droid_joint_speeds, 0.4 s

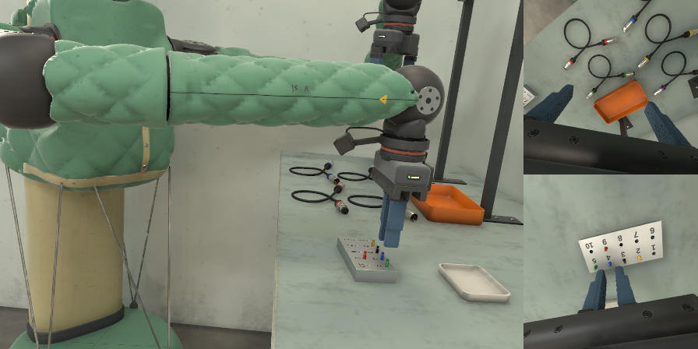R joints 90 16 -88 80 90 -91 12, 865 74 59, -1 0 -100, -78 63 0, 15. L joints 83 67 -56 118 101 -115 53, 619 400 256, 0 0 -100, 0 100 0, 110. Torso joints 490. Camera 1233 -548 311, -70 67 -24, 67 74 8

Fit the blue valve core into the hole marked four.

[0.15, -0.01, 0.06, -0.02, 0.12, -0.12, 0.00, 0.50, -0.02, 0.01, -0.02, 0.02, -0.02, 0.03, -0.01, 0.00, 0.020]
